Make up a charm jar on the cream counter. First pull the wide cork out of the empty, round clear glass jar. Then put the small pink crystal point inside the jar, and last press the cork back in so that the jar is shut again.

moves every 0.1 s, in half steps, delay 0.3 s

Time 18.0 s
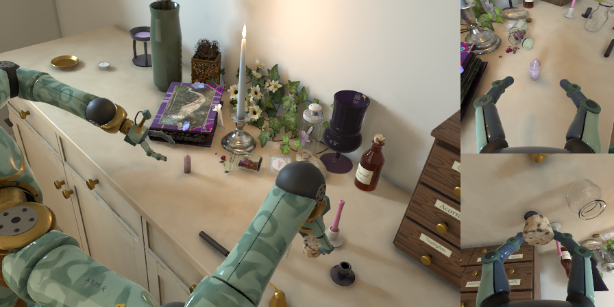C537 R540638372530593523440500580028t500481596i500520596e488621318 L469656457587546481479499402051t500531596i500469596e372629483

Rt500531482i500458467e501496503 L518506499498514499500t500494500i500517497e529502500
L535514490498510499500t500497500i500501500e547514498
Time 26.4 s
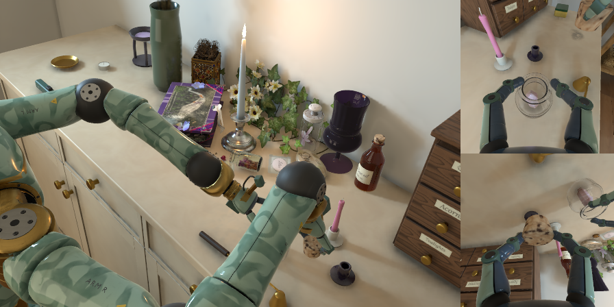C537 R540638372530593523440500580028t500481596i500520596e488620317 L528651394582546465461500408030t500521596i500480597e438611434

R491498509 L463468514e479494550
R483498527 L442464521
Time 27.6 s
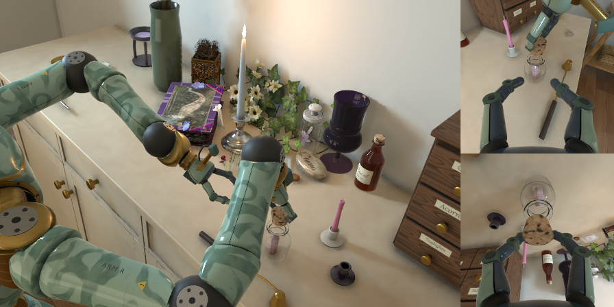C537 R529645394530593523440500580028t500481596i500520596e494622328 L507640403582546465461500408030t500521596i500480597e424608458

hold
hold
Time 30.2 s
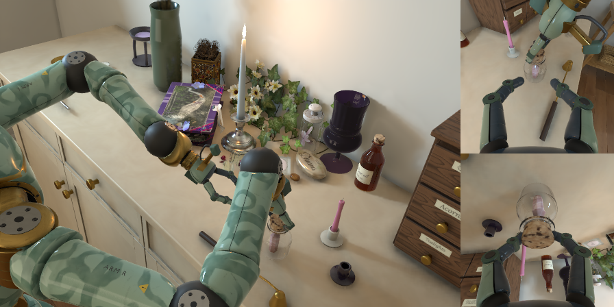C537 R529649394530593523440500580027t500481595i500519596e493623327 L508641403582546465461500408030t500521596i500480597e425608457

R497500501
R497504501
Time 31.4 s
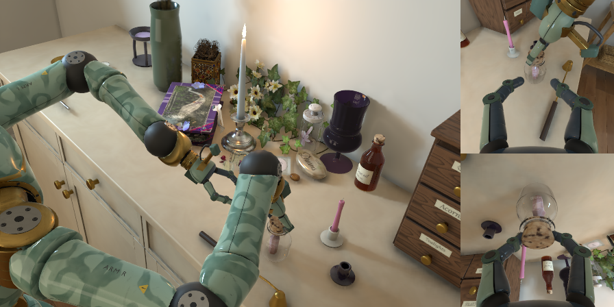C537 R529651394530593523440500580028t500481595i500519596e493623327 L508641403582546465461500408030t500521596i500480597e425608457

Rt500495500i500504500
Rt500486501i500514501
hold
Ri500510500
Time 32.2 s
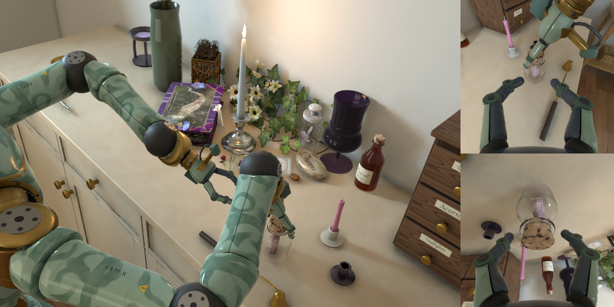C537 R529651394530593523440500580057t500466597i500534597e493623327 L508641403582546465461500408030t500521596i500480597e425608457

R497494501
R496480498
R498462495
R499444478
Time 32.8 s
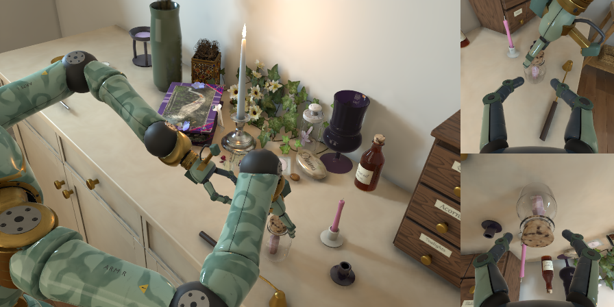C537 R529649394530593523440500580058t500466597i500534597e493623327 L508641403582546465461500408030t500521596i500480597e425608457

R504452438
R504466449
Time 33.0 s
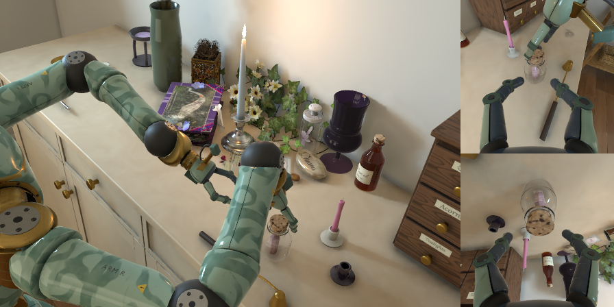C537 R529644392530593523440500580058t500466597i500534597e493622327 L508641403582546465461500408030t500521596i500480597e425608457

R503476466
R499486482
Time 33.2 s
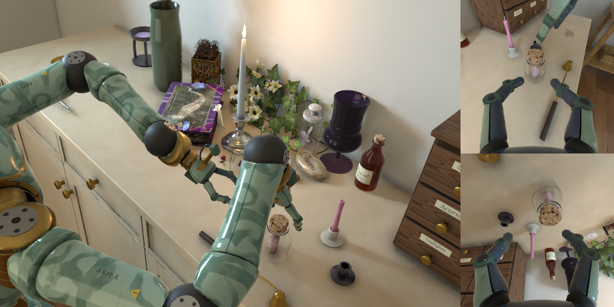C537 R530636385530593523440500580058t500466597i500534597e490620321 L508641403582546465461500408030t500521596i500480597e425608457

hold
hold
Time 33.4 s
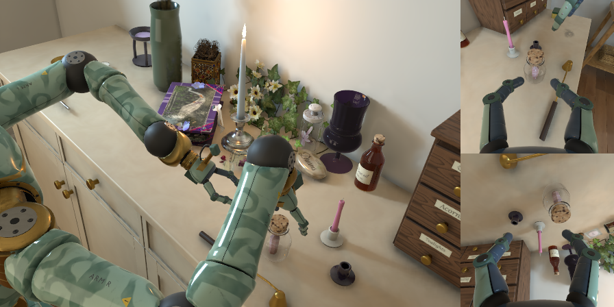C537 R531633380530593523440500580058t500466597i500534597e489619320 L508641403582546465461500408030t500521596i500480597e425608457

hold
hold
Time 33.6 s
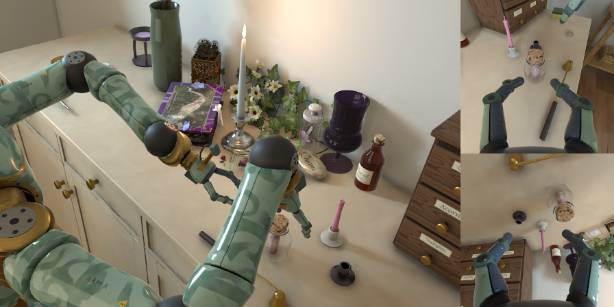C537 R531632378530593523440500580058t500466597i500534597e489619319 L508641403582546465461500408030t500521596i500480597e425608457

hold
hold
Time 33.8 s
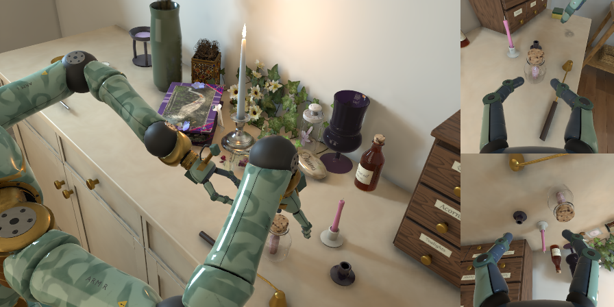C537 R531632378530593523440500580058t500466597i500534597e489619319 L508641403582546465461500408030t500521596i500480597e425608457

hold
hold
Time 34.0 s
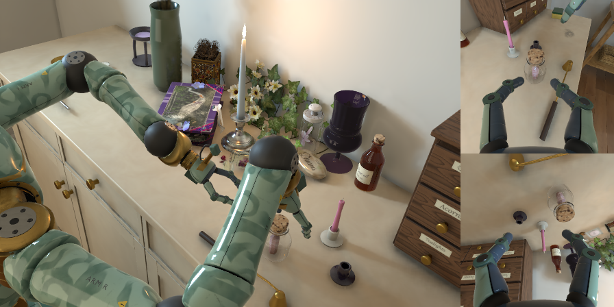C537 R531632378530593523440500580058t500466597i500534597e489619319 L508641403582546465461500408030t500521596i500480597e425608457

hold
hold
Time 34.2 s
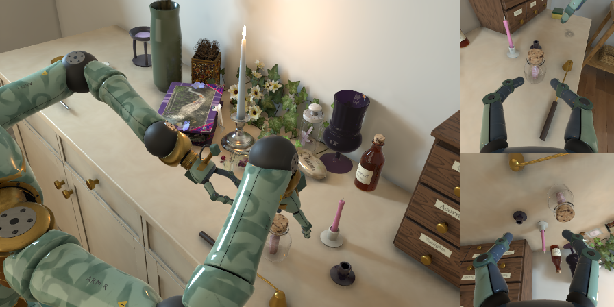C537 R531632378530593523440500580058t500466597i500534597e489619319 L508641403582546465461500408030t500521596i500480597e425608457

hold
hold
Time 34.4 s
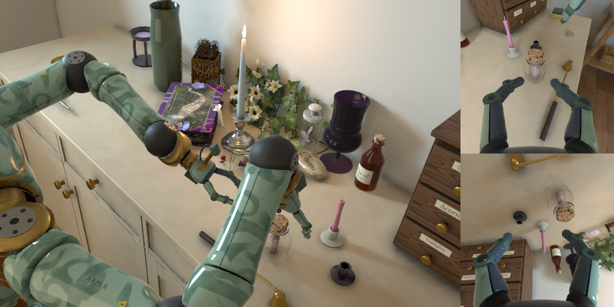C537 R531632378530593523440500580058t500466597i500534597e489619319 L508641403582546465461500408030t500521596i500480597e425608457

done
